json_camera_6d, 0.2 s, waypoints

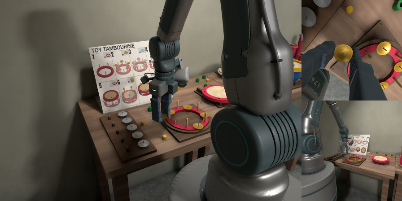R 50 48 797, 3 86 51, 59 -43 68, 34. Camera 491, -1 -88 -48
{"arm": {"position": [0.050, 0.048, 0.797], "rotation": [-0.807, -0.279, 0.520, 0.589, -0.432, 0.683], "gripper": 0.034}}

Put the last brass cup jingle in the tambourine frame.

{"arm": {"position": [0.083, 0.053, 0.805], "rotation": [-0.723, -0.319, 0.612, 0.689, -0.392, 0.610], "gripper": 0.030}}
